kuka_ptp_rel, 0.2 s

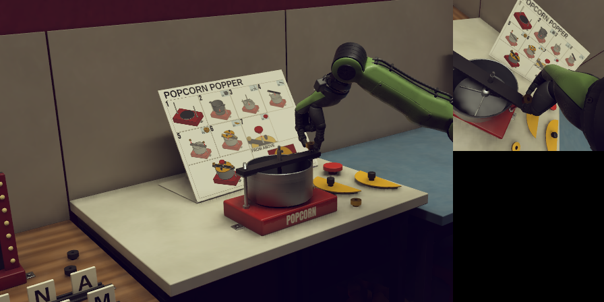R joints 34 29 88 -96 42, 589 -429 151, 0 0 -100, 61 -79 0, 12, tips 14 28 125, 16 65 125, 6 44 68, -10 41 61. Torso joints 752. Base. Camera 702 892 528, 6 -96 -28, -100 -5 -5

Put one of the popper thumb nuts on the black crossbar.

PTP_REL {A1 -0.11, A2 -0.05, A3 0.21, A4 -0.29, A5 0.49}
GRIP(10.5)
SET_thumb({thumb_x 0.3, thumb_y -4.0, thumb_z 1.5})
SET_index({index_x 0.2, index_y 4.4, index_z 1.1})
